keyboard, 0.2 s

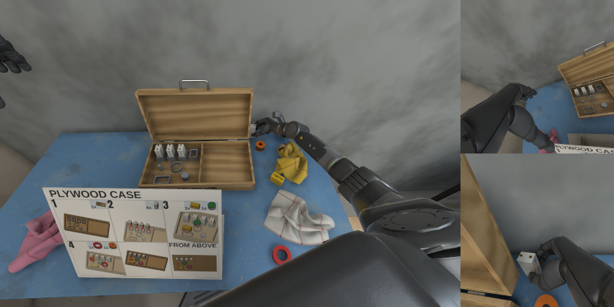R 115 603 628, -74 67 9, 12 0 99, 17, tips 15 29 124, 24 61 125, 6 61 125, -10 42 56, -22 42 51. L -353 153 274, 0 100 0, 37 0 -93, 96, tips 15 12 123, 21 -106 124, 4 -106 125, -13 -107 122, -28 -104 102. Base. Head -22 50. Camera 649, 0 77 63, 100 0 0

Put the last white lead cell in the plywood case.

R> d9 r12 s1 e1 l2 x15
